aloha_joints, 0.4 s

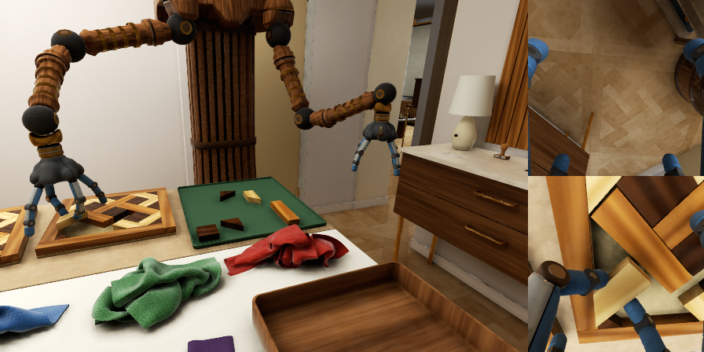R joints 81 81 -120 74 95 -54 -49, 560 -712 60, 9 9 -99, 74 66 13, 34, tips 0 -26 177, 116 0 176, 0 28 179, -116 0 177. L joints 10 25 6 91 -2 -115 74, 680 392 117, 0 0 -100, 0 -100 0, 195, tips 0 110 179, 110 0 179, 0 -110 179, -110 0 179. Torso joints 464. Base. Camera 1557 -540 466, -85 41 -32, 43 90 1
[0.179, 0.431, 0.098, 1.585, -0.043, -2.012, 1.284, 1.00, 0.000, 0.110, 0.179, 0.110, 0.000, 0.179, 0.000, -0.110, 0.179, -0.110, 0.000, 0.179, 1.422, 1.406, -2.091, 1.298, 1.655, -0.942, -0.862, 0.17, 0.000, -0.026, 0.177, 0.116, 0.000, 0.176, 0.000, 0.028, 0.179, -0.116, 0.000, 0.177, 0.464, 0.000, 0.000, 0.000]

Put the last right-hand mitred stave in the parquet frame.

[0.179, 0.432, 0.098, 1.583, -0.044, -2.011, 1.284, 1.00, 0.000, 0.110, 0.179, 0.110, 0.000, 0.179, 0.000, -0.110, 0.179, -0.110, 0.000, 0.179, 1.437, 1.394, -2.090, 1.302, 1.647, -0.926, -0.876, 0.10, 0.000, -0.016, 0.172, 0.116, 0.000, 0.176, 0.000, 0.011, 0.171, -0.115, 0.000, 0.177, 0.464, 0.000, 0.000, 0.001]
